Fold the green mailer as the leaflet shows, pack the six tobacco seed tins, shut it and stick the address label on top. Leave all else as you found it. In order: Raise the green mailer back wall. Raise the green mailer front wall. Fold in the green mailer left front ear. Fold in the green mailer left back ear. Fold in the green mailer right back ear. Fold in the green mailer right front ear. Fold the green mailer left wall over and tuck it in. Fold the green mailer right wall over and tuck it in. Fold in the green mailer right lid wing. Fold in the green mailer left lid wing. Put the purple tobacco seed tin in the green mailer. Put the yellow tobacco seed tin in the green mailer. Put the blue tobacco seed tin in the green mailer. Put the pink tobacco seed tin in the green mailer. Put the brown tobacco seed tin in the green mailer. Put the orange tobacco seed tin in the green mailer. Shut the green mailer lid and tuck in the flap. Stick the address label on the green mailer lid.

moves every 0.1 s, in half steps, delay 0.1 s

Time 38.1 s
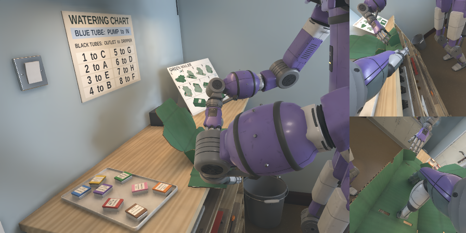C517 R530603472498600499470498405096t516492623i521606624m504606625r488607621e607549507 L518606379489599507474504403030t555396574i527357597m504345600r483358601e575528329

L501558461532510511500
L498568475530510509500
L500568500
Rm500500501 L506558526
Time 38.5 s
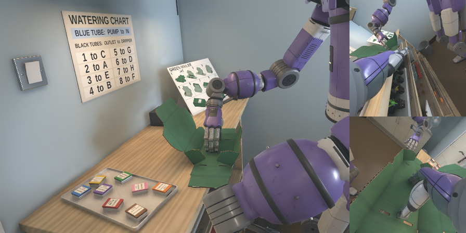C517 R530603472498600498470498405096t516492622i521606624m504605625r488607621e607549507 L519620373484594531467525409030t555396574i527357597m504345600r483358601e574539340

L514534555498502501500
L517504564
L510460539e524480464
L492430516
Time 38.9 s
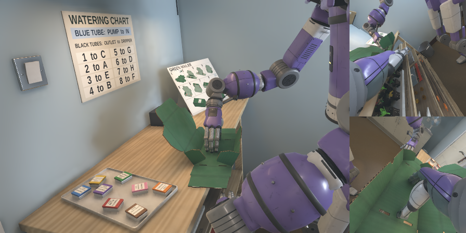C517 R530603472498600498470498405096t516492623i521606624m504606625r488607621e607549507 L522623384484594531466524409030t555396574i527357597m504345600r483358601e577540340

L454426519
Rm500501501 L426436530r499497495
Rm500501501 L430432539499498498500m499501501
L460428540495496493500
